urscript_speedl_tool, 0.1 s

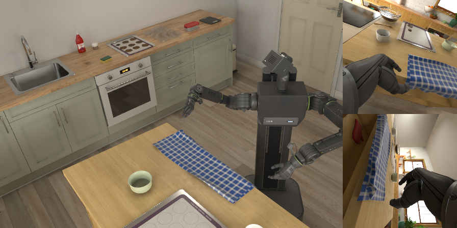R -39 1196 1741, -69 63 -36, 20 -31 -93, 29, tips 12 11 105, 13 68 106, 5 37 63, -8 33 55, -18 33 50. L 374 1197 1189, -62 59 52, 45 -28 85, 25, tips 13 -13 104, 12 -65 105, 5 -36 63, -8 -34 56, -18 -33 50. Camera 2217, -6 56 83, 99 10 0

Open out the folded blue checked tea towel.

speedl(in_tool([0.000, 0.080, 0.108, 0.12, 0.26, -0.50]), a=5) # right
rq_move(165) # right
set_thumb([0.000, 0.000, 0.000]) # right
set_index([0.000, 0.000, 0.000]) # right
set_middle([0.000, 0.000, 0.000]) # right
set_ring([0.000, 0.000, 0.000]) # right
set_little([0.000, 0.000, 0.000]) # right
speedl(in_tool([0.000, 0.000, 0.000, 0.00, 0.00, 0.00]), a=5) # left
rq_move(174) # left
set_thumb([0.000, 0.000, 0.000]) # left
set_index([0.000, 0.000, 0.000]) # left
set_middle([0.000, 0.000, 0.000]) # left
set_ring([0.000, 0.000, 0.000]) # left
set_little([0.000, 0.000, 0.000]) # left
